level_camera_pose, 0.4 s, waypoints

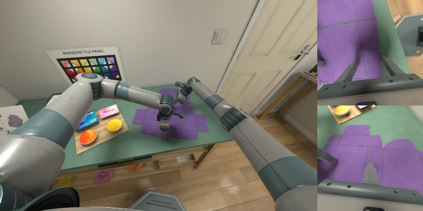R 73 632 590, -59 81 -5, 13 16 98, 0. L 37 634 391, 1 100 6, -12 6 -99, 90. Base. Head 9 46. Camera 652, 0 72 69, 100 0 0
R518658398441581495513516598000 L509659348501600506488506401090 B500500500 E500500

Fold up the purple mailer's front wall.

R518660397442581494514517598000 L510659351501600506488506401090 E499500
